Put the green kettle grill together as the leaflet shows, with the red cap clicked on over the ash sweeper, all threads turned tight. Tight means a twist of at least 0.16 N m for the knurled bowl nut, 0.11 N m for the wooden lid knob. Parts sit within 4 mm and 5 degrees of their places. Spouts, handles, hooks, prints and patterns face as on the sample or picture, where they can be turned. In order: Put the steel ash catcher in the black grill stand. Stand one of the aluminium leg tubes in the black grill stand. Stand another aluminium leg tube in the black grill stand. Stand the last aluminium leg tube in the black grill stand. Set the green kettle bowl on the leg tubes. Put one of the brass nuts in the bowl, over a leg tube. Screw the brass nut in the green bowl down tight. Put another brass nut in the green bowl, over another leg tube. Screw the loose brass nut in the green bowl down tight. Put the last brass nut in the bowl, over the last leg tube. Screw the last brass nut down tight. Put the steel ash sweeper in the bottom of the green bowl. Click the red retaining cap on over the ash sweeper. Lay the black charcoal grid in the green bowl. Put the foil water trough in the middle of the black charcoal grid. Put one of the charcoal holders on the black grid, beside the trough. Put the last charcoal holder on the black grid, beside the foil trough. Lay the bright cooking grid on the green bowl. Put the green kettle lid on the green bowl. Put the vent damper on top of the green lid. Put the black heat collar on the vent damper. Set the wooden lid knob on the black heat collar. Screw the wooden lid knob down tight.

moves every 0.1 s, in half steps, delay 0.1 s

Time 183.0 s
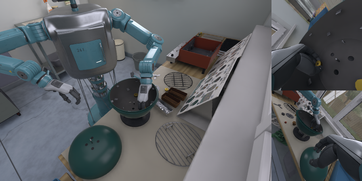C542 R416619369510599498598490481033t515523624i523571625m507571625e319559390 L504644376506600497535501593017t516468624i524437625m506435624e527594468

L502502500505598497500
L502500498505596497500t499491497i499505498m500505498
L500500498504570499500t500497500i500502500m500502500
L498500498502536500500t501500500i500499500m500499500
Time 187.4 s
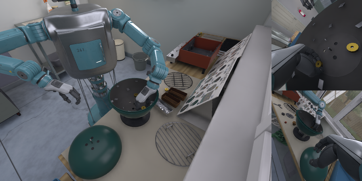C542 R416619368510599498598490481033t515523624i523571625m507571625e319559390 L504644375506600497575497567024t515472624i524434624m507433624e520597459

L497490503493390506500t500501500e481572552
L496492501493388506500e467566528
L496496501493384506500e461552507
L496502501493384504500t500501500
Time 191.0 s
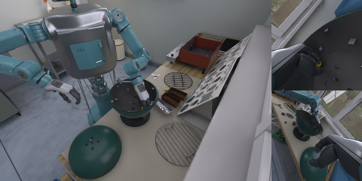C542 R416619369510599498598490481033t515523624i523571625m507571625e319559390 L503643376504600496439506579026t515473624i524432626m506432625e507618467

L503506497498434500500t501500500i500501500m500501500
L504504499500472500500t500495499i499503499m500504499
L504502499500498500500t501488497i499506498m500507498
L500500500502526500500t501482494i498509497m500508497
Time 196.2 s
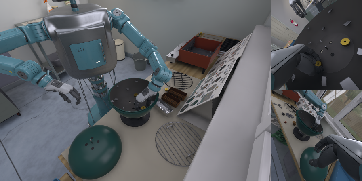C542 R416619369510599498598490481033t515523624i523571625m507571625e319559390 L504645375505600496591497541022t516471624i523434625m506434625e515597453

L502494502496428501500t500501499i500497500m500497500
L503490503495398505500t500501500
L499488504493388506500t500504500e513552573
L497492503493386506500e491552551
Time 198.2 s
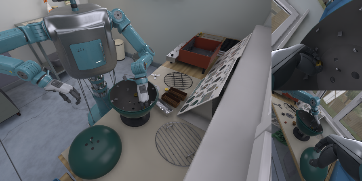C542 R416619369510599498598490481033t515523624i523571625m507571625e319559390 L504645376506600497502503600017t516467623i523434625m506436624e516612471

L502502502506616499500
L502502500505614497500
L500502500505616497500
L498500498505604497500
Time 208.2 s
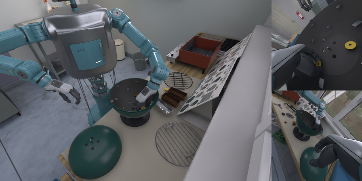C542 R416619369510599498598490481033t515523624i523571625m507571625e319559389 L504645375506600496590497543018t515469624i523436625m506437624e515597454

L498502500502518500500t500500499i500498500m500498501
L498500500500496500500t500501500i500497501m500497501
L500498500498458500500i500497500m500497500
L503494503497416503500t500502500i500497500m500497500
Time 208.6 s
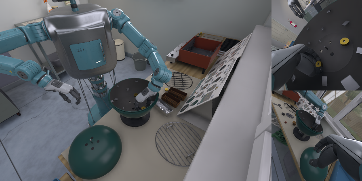C542 R416619369510599498598490481033t515523624i523571625m507571625e319559390 L504645375506600496591496541022t515471624i524433625m506434625e514596452

L501490506495392505500i500499500m500499500
L499488504493388506500t500503500m500499500e510550572
L494490501493390506500e488552548
L494494501493388506500e473550527
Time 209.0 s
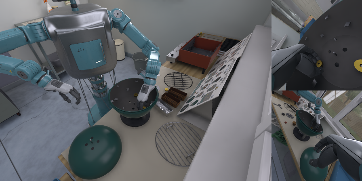C542 R416619369510599498598490481033t515523624i523571625m507571625e319559390 L504643376506600497539500592027t514473624i524431625m506432625e520605468

L496500499493386504500
L496506499493384504500t501502501i500499500m501499501
L497510497493384504500t501496501i500505500m501503501
L501510494495382503500i500501500
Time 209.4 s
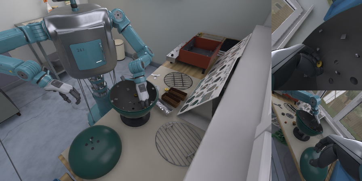C542 R416619369510599498598490481033t515523624i523571625m507571625e319559390 L503643376505600496460505591029t515475624i524431625m506431625e512615469

L503508495497404503500t500495500i500499500m500505500
L503506497498442500500t500498499i500501499m500501499
Lt500493498i500505499m499504498
L502502500500502500500t501487495i499509498m499506497
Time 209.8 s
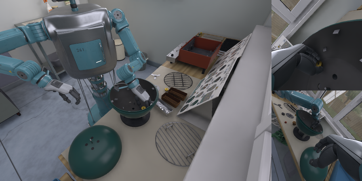C542 R416619369510599498598490481033t515523624i523571625m507571625e319559390 L504645375505600496417507555021t515470624i524433625m507434625e498619460

L502502500504534499500t502483494i499509498m499507497
L500502502506576499500e560492546
L501500504505606497500t501484495i499509498m500506498
L502500502507618496500t499485495
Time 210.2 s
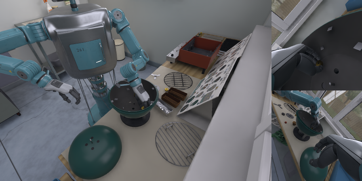C542 R416619369510599498598490481033t515523624i523571625m507571625e319559390 L504645376506600496449506586016t517467623i524434625m505436625e507618467

L502500502507620496500i498510497m501507497
L502500502508616498500t499486495
L502502502508614498500t499487496
L502500502505614497500
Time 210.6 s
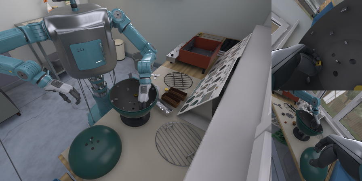C542 R416619369510599498598490481033t515523624i523571625m507571625e319559390 L504645376506600497529501596016t516467623i524435625m506435625e519608470

L502500500505614497500
L500502498507616496500
L498500498505600497500
L498500500502558500500
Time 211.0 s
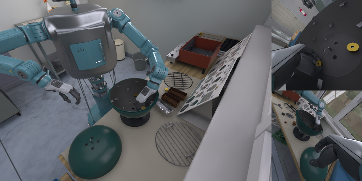C542 R416619369510599498598490481033t515523624i523571625m507571625e319559390 L505645375506600496588497547017t515468624i524436624m506436624e515598455

Li499507498m500506498
hold
Lt501486496i499506499m500505499
Lt501488497i499505499
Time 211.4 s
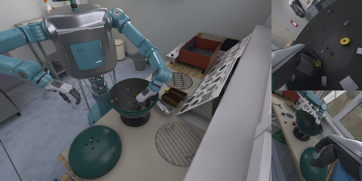C542 R416619369510599498598490481033t515523624i523571625m507571625e319559390 L504645375505600496592497539017t514468624i524437624m506436624e514597453

L498500500502506498500t501495499i499502500m500502500
L498500498502510498500t500500499i500499500m500499500
L498500498500504500500t500501500
L498500500498490500500t500501500i500498500m500497500
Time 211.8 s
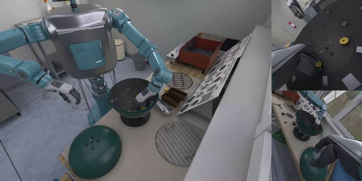C542 R416619369510599498598490481033t515523624i523571625m507571625e319559390 L504645375505600496593496536020t514471624i524436625m506435625e513596451

L502496502498452500500t500501500i500497500m500497500
L505492503497414503500t500502500i500496500m500496500
L503490503495394505500i500498500m500499500
L497490503493390506500e508554570
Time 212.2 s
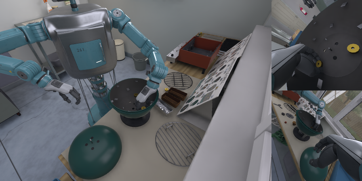C542 R416619369510599498598490481033t515523624i523571625m507571625e319559390 L505644376506600497564498577026t514473624i524432625m506431625e519603464

L494492501493388506500e486556548
L494496501493386506500e471552525
L496500499493384504500t501502500m500499500
L496506499493382504500t501498500i500499500m501500500
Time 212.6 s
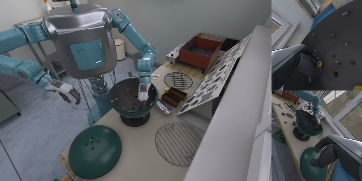C542 R416619369510599498598490481033t515523624i523571625m507571625e319559390 L504643376505600497498503600026t514473624i524432625m506432625e517611471

L497510497493384504500t501496500i500503500m501504500
L501512496495386503500
L503508495497412503500t501499500i500499500m500499500
L503506497500450500500t501495499i499500500m499500499
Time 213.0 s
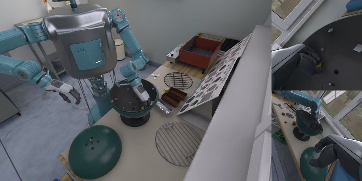C542 R416619369510599498598490481033t515523624i523571625m507571625e319559390 L503644375504600495423507563021t515470624i524434625m507434625e499619462

L504506499502484500500t501488496i499503499m499504498
L504504501502506500500t502483494i499508498m499507497
L505504503504542499500t501485495
L503504503508584498500t501484495i499507499m500509497
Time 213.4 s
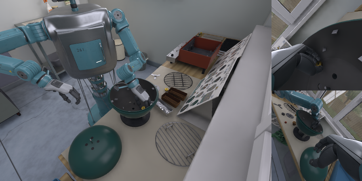C542 R416619369510599498598490481033t515523624i523571625m507571625e319559390 L503645375505600495425507566017t517467623i524435624m506435624e500620462

L503504503509610496500t499485495e582476553
L505504503509618496500i499507498
L505504503509618496500
L504504501508616498500
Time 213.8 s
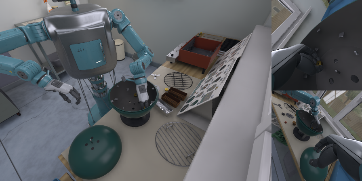C542 R416619369510599498598490481033t515523624i523571625m507571625e319559390 L504645376506600497496504600016t518466623i523435625m507434625e515613471

L504504501508614498500
L506504501507612496500
L504504499505614497500
L502504498505618497500t497485495
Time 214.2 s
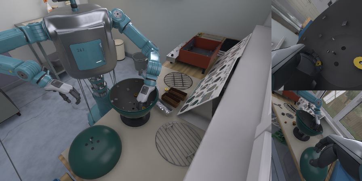C542 R416619369510599498598490481033t515523624i523571625m507571625e319559390 L504645376506600497561499579016t517466623i523436624m507435624e519606467

L499502496506598499500t499492498i500503500m500504499
L497500497504560499500t500499500i500499500m500500501
Lt500500499m500498500
L498502498500500500500t500500499i500497500
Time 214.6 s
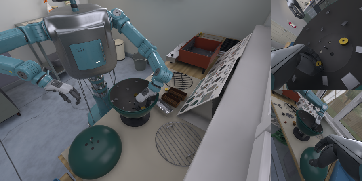C542 R416619369510599498598490481033t515523624i523571625m507571625e319559389 L504645375505600496594496534019t518469624i524435624m507434625e513596451

L500498498498468500500t500501499i500497500m500497500
L502494502496428501500t500501500i500497500m500497500
L503492505495400503500i500499500m500499500
L501490504493390506500t499501500i500501500
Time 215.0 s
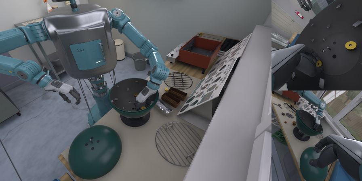C542 R416619369510599498598490481033t515523624i523571625m507571625e319559390 L505644376507600497571497571024t518471624i524432624m507431625e519602462

L496490501493388506500t499502500
L494494501493388506500e488542538
L492498502493388506500t500502500
L494504499493386506500t499502500i500499500m500499500
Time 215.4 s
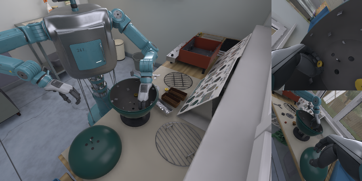C542 R416619369510599498598490481033t515523624i523571625m507571625e319559390 L504643376505600497499503600025t517472624i524433624m507432624e517611471

L497508497493384504500t498499501i500501501m500502501
L501510496493382504500t498498501i500497501m500503501
L503510495495394503500t499497501m500504501
L503508497498428502500t500499500i500501500m499500500
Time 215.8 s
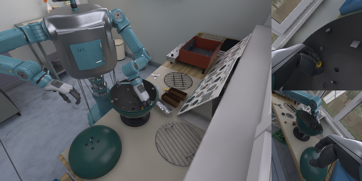C542 R416619369510599498598490481033t515523624i523571625m507571625e319559390 L503644375504600495427507568024t515472625i524431625m507433626e503618463

L504506499500466502500t500495498i500504499m499502498
L504502499502496500500t501489496i499508498m499505497
L502502502504522499500t502483494i499509497m500507496
L502502502505564497500i499508498m500507497
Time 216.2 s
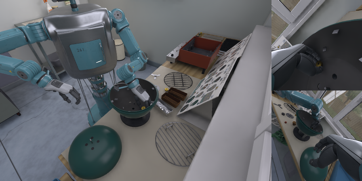C542 R416619369510599498598490481033t515523624i523571625m507571625e319559390 L504645375505600496422507562018t516468623i523435625m506436624e500618461

L501502504507600496500t501485495i499508498e574482553
L500502502507618496500i499509498
L502502502510620498500t499486496
L502502502510616498500
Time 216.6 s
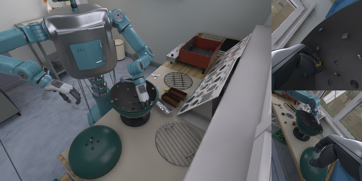C542 R416619369510599498598490481033t515523624i523571625m507571625e319559390 L504645376506600496486505599017t517467623i524434625m506436624e515613471

L502502502508614498500
L502502502505614497500
L502502500505614497500
L502502498507616496500
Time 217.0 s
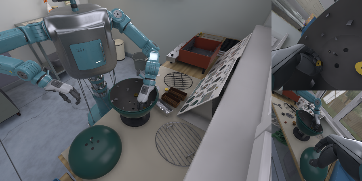C542 R416619369510599498598490481033t515523624i523571625m507571625e319559390 L505645376506600496561499579017t516468623i524435625m506436624e520603465

L500500498507610496500
L498500498504572499500
hold
hold
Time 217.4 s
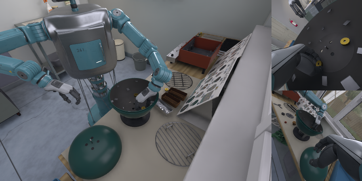C542 R416619368510599498598490481033t515523624i523571625m507571625e319559389 L505645375505600496593497538017t516468624i524435625m506436624e515596453

hold
hold
L498500500500506498500t500492497i499504499m500503499
L498500500500512498500t500499500i500500501m500500501
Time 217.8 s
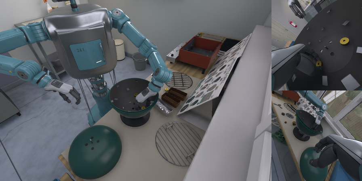C542 R416619369510599498598490481033t515523624i523571625m507571625e319559390 L504645375505600496593496536018t516469624i524436625m506436624e514596452

L498500500500504500500t500501500i500499500m500499500
L500500500500484500500t500501500i500498500m500498500
L502498502498444500500t500501500i500497500m500497500
L505492503495408503500t500502500i500497500m500497500
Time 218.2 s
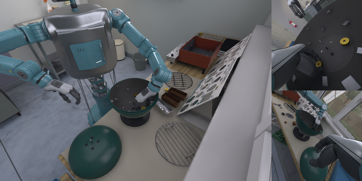C542 R416619368510599498598490481033t515523624i523571625m507571625e319559390 L504645375506600496591496542022t516471624i524434625m506435624e514596452

L501488506493392506500
L497488505493390506500i500501500e507550568
L494492501493390506500e485552544
L496498499493390506500m500501500e472550523
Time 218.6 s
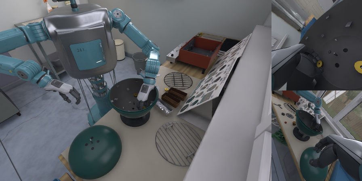C542 R416619369510599498598490481033t515523624i523571625m507571625e319559390 L504643376506600497537501593026t516473624i524432625m506432624e520605468

L496502501493388506500t500502500i500499500m500500501
L496508501493386506500t499499500i500501500
L499510496495384503500t500496500i500504500m500503501
L503512493495386503500i500499500m500504500
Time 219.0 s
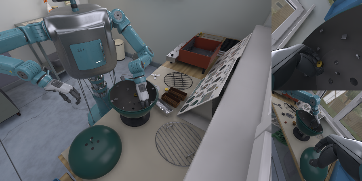C542 R416619369510599498598490481033t515523624i523571625m507571625e319559390 L503644376504600496449505586024t515472624i524433625m506433625e508617467

L503508495496414501500t500497500m500505500
L506506499500452500500t500498499i500501499m500501499
L504506501502486502500t500492498i499506499m499504498
L502504502502510502500t501484495i499509498m499506497
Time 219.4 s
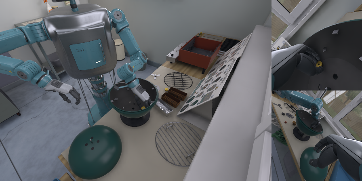C542 R416619369510599498598490481033t515523624i523571625m507571625e319559390 L503644375505600495419507559020t515469624i524435625m507435625e499619461

L502504502506548499500t501484494i499508498m499508496
L503506503507588496500t501483494i499508498m500509496e566484548
L503506503507612496500t500485495i499509498
L503504503509618496500
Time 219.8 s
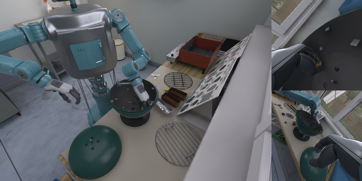C542 R416619369510599498598490481033t515523624i523571625m507571625e319559390 L504645376506600495460506591016t519467623i524435625m506436625e510616469

L503504503509618496500t497486496m500508497
L502504502508616498500
L504504501508614498500
L504504501507614496500t494487495
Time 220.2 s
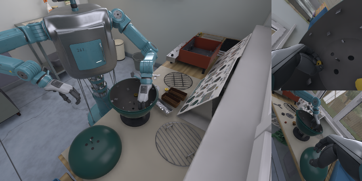C542 R416619369510599498598490481033t515523624i523571625m507571625e319559390 L504645376506600497530502595015t520466623i524435625m506436625e519609471

L504504499507614496500t492488496m501507498
L502502498505614497500t490490496m501506498
L500502498504592499500t487491496m501505498
L496502501502550500500t486490496
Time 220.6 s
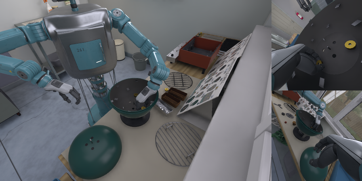C542 R416619368510600498598490481033t515523624i523571625m507571625e319559390 L505645375506600496591497542016t520467623i524435625m505438624e515597453

L497500505i499509497m501502499
hold
hold
L495500505502510502500t494491497i499507498m501501499
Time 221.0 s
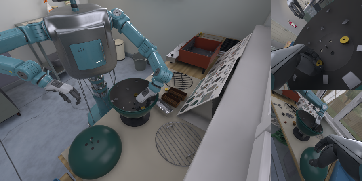C542 R416619368510599498598490481033t515523624i523571625m507571625e319559390 L505645375506600495593496537016t517468623i525435625m505439624e514596452

L493500506502514502500t499497499i499502500m500501500
L495500505502506500500t507501500i500499500m500499500
L495500507500488500500t506502500i500498500m500497500
L500498508498450502500t505502500i500498500m500496500
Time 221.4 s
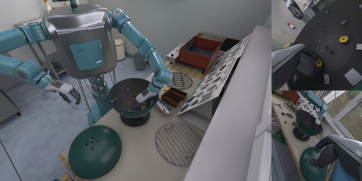C542 R416619368510599498598490481033t515523624i523571625m507571625e319559390 L504645375506600496593496536020t515471623i524434625m505437624e514596452

L502492508497414505500t504501500i500497500m500497500
L501488506493394506500t502502500m500498500
L498488502493390506500e510552572
L496492501493390506500e489554550
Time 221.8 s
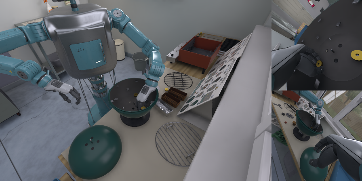C542 R416619369510599498598490481033t515523624i523571625m507571625e319559390 L505644376506600497557499582025t519472623i524431625m505433624e520603464

L496496501493390506500t499501500m500499500e474550529
L496500501493388504500t498502501m501498501
L496506499493384504500t497503501
L497510497493382504500m501498501
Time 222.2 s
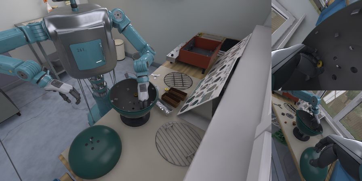C542 R416619369510599498598490481033t515523624i523571625m507571625e319559390 L503643376505600497471505596028t517474624i524431625m506432625e511615470

L499512496495384503500t498500500m501500500
L501508496497416503500t499496500i499504500m501500500
L507506496500460500500
L510506498t499496500i500504500
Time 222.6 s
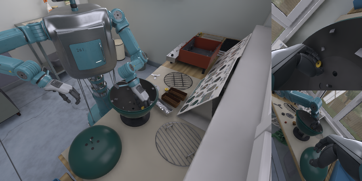C542 R416619369510599498598490481033t515523624i523571625m507571625e319559390 L503644375505600495423507564025t516472624i524433625m507432625e499619462

Lt500496500i500499500
Lt500496500m499499500
hold
Lt500499500i500501500m499501500
L506506501502510502500t501487496i499508499m499507498
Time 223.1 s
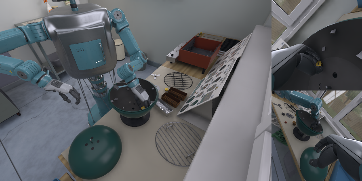C542 R416619369510599498598490481033t515523624i523571625m507571625e319559390 L503644375506600495423507563021t515469624i524432625m507432625e499619462

L506506499504540501500t502476490i498514496m499513495
L504506499506568499500t503469486i498516495m499515494
L504506499508582498500m500513494e562480537
L502504498506574499500t500470487i498516495m500513494
